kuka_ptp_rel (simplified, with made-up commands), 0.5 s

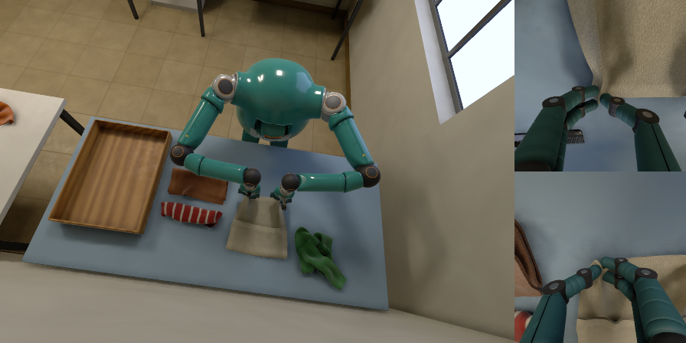R joints 88 44 -62 112 78 -96 -7, 429 -58 31, 0 2 -100, -1 100 2, 0, tips 0 -7 142, 12 9 145, -12 9 145. L joints 101 54 -79 115 -95 83 -7, 427 93 31, 0 2 -100, -2 -100 -2, 1, tips 0 8 142, 12 -10 145, -12 -10 145. Torso joints 413. Base. Camera 756 -87 1117, -38 5 -92, -12 99 10

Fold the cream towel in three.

R: PTP_REL {A1 -1.38, A2 0.62, A3 -1.47, A4 14.49, A5 -0.18, A6 -1.37, A7 13.47}
L: PTP_REL {A1 -0.03, A2 1.23, A3 -1.40, A4 14.03, A5 -2.23, A6 -0.05, A7 12.99}
L: GRIP(0.0)
